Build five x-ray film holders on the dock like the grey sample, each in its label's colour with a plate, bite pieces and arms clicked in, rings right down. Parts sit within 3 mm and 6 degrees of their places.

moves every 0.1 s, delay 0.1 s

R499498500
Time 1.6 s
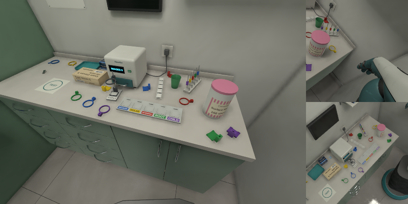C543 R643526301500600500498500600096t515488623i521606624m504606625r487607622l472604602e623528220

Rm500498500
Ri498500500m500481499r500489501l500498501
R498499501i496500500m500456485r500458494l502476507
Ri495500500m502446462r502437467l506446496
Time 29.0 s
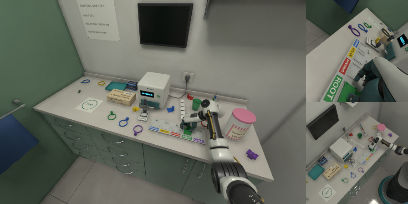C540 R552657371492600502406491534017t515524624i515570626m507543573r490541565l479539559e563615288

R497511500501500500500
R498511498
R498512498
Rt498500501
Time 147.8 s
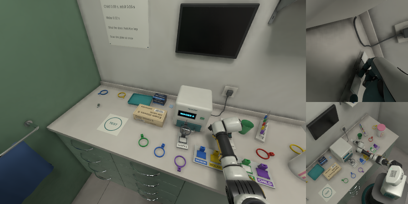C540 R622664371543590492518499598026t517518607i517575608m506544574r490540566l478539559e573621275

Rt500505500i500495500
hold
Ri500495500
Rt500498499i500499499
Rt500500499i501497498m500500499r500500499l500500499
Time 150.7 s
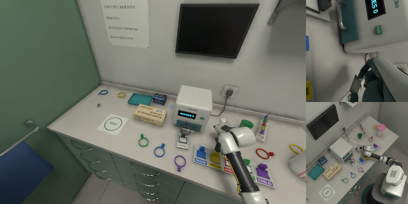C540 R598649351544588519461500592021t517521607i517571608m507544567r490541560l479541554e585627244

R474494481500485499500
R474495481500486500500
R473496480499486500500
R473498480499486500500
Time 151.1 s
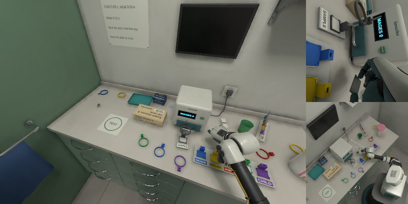C540 R588647344541587528443501582021t517521607i517571608m507544567r490541560l479541554e588626235

R473500481499485500500
R475501482500485501500
R476502484500486501500
R478504485500486500500
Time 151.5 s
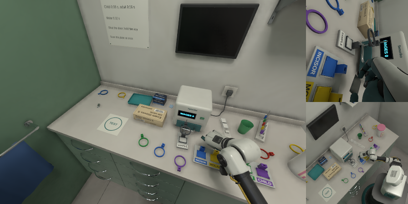C540 R577648336534587535427501568021t517521607i517571608m507544567r490541560l479541554e590624228

R480505488500485500500
R483508491500485500500
R485510494500486500500
R489514498501486500500
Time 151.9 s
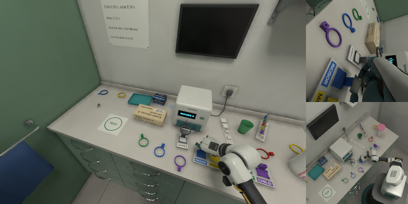C540 R569651332527587542414501552021t517521607i517571608m507544567r490541560l479541554e590624225

R493517502501487500500
R498518504501490500500
R500516505501494500500
R500510503501497500500
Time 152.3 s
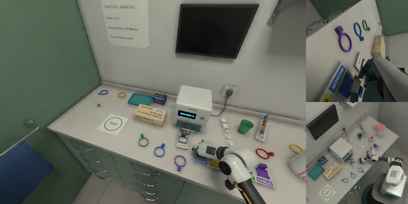C540 R567658332519586547407501537021t517521607i517571608m507544567r490541560l479541554e590624225

hold
hold
hold
hold
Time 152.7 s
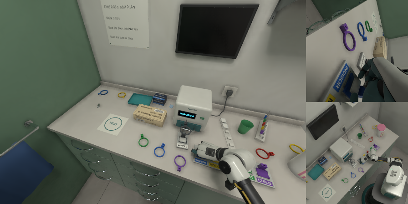C540 R567660333518586548407500535021t517521607i517571608m507544567r490541560l479541554e590624225

R499499501
hold
R499499502
hold
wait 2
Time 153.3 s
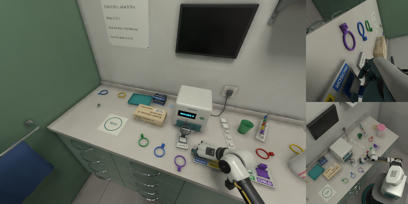C540 R567660333519586548407500535021t517521607i517571608m507544567r490541560l479541554e590624226

R499502501498499496500
R499505502497498493500
R499505503498499494500
R499504502
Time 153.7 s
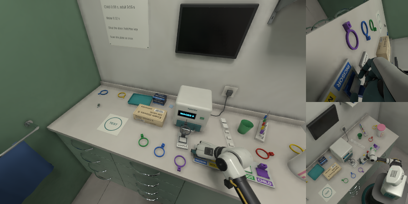C540 R568662334523586546406507534021t517521607i517571608m507544567r490541560l479541554e584628228

R498502501500500499500
hold
R499500500501500504500
R499501500503500508500
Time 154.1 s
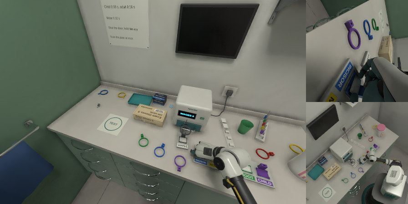C540 R567662334524586546406508534021t517521607i517571608m507544567r490541560l479541554e583628228

R500500499502500507500
R499500498501500503500
R498500498
R498499498
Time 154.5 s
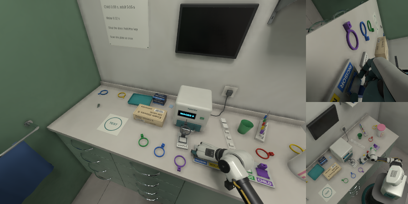C540 R567663333517586548406499534021t517521607i517571608m507544567r490541560l479541554e588625226

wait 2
Ri500497499r500501499
Rt500501500i500499500r500500499
Rt500499500i500501500r500500501
Rt499496500i500503500r500500501
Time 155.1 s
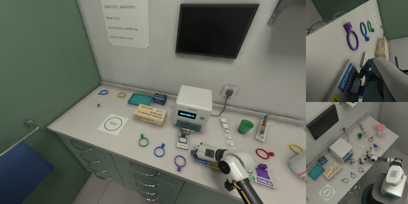C540 R567663333517586548406499534021t516521607i517571608m507544567r490541559l479541554e589625225

Rt500497500
hold
R499497501
R499490502
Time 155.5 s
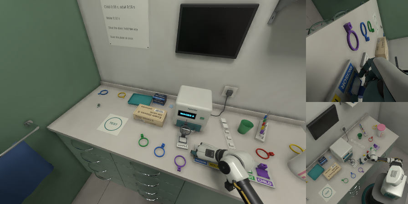C540 R567663333517586548406499534026t516518607i517574608m507544567r490541560l479540554e589625225

R500481504499503501500i500501500m500500503r500500502l500500502
R507472512497510504500m500500505r500499503l500498503
R516467521495518507500m500500505r500498503
R528472530494524510500t500501500m500500504r500499503l501499503
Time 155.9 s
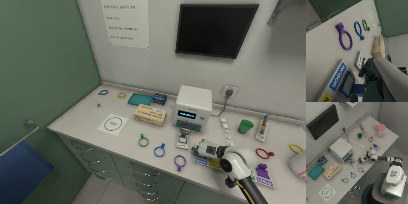C539 R570655336518588545410497543026t516518607i517575608m507544571r490540563l478539556e594621230

R538481535492527511500
R545490537492527510500
R546496535492525510500m500500501r500501501l500500501
R548501534493526510500l500500501
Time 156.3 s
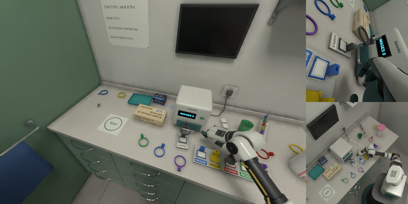C540 R586648349518595527432491573025t516519607i517575608m507544574r490540565l479539558e598617244

R547504535494526509500r500500501
R545506538495528508500
R541506540496529508500
R537505541496529508500
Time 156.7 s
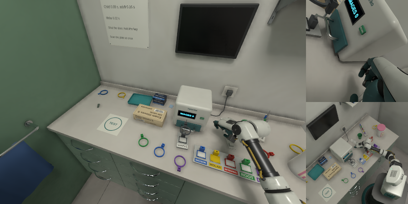C540 R605651364511599513467491594025t516519607i517575608m507544574r490540566l479539559e593616261

R534504541495528507500
R530503536495526506500
R525503529496523505500
R517506518497516503500
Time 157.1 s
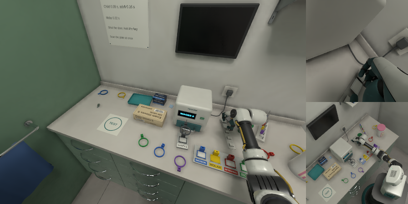C540 R620653379503600503506497600025t516519607i517575608m506544574r490540566l479539559e585608283

R510509510498510502500
R505507503
hold
R499499498500500499500
